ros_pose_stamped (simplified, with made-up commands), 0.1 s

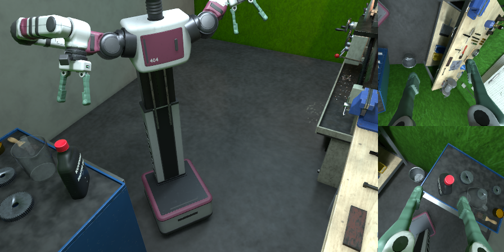R 356 -385 1300, 44 -34 -83, -62 -79 -1, 76. L 293 296 1382, 51 19 -84, 28 88 37, 100. Camera 1186 -319 1789, -72 27 -64, 40 92 -5
right_pose: {position: {x: 0.3558, y: -0.3853, z: 1.2997}, orientation: {x: 0.903, y: -0.314, z: 0.278, w: 0.093}}
right_gripper: {position: 0.0760}
left_pose: {position: {x: 0.2927, y: 0.2964, z: 1.3819}, orientation: {x: 0.188, y: 0.941, z: 0.151, w: 0.239}}
left_gripper: {position: 0.1000}

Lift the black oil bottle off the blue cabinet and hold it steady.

right_pose: {position: {x: 0.3709, y: -0.4131, z: 1.2612}, orientation: {x: 0.880, y: -0.349, z: 0.299, w: 0.119}}
left_pose: {position: {x: 0.2929, y: 0.2964, z: 1.3820}, orientation: {x: 0.188, y: 0.941, z: 0.152, w: 0.239}}
